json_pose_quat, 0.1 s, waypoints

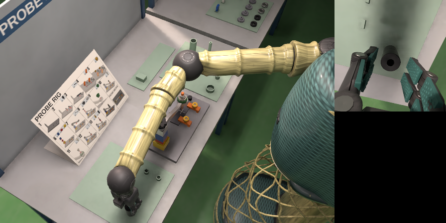R 643 408 100, -1 0 -100, -98 19 1, 53. Base. Camera 401 727 1281, 16 -53 -83, -95 -31 1
{"arm": {"position": [0.643, 0.408, 0.100], "rotation": [0.003, 0.634, -0.773, -0.004], "gripper": 0.053}, "base": [0.000, 0.000, 0.000]}

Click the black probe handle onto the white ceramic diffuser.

{"arm": {"position": [0.644, 0.408, 0.090], "rotation": [0.004, 0.632, -0.775, -0.005]}, "base": [0.000, 0.000, 0.001]}
